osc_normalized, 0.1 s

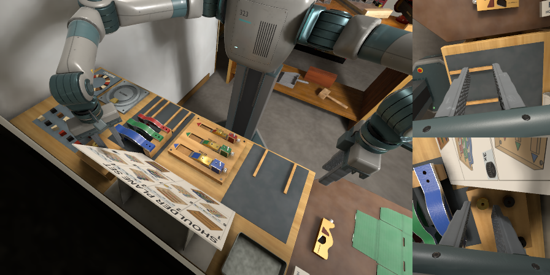R 725 -233 90, -1 0 -100, 92 -40 -1, 37. L 492 408 169, 0 0 -100, 100 -2 0, 40. Base. Camera 870 211 649, -51 -28 -81, -51 86 3

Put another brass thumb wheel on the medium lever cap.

[0.000, 0.000, 0.000, 0.000, 0.000, 0.000, 0.42, 0.000, 0.000, 0.000, 0.000, 0.000, 0.000, 0.38, 0.000, 0.000, 0.000]
